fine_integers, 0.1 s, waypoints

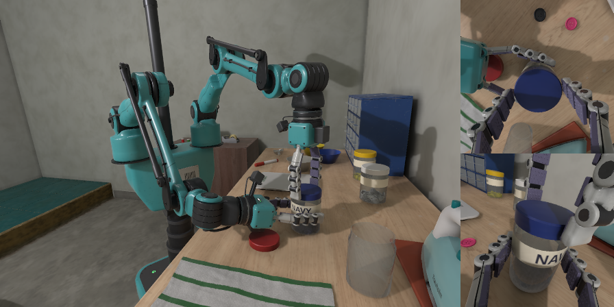R 734 85 50, 30 93 -20, 95 -31 0, 68. L 733 79 114, 0 0 -100, -18 98 0, 79. Camera 1093 -366 349, -81 53 -25, 55 83 -6
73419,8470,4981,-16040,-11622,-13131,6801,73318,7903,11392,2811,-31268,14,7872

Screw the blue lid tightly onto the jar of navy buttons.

73467,8459,5037,-16141,-11619,-13134,5857,73343,7900,11321,2800,-31236,16,8782
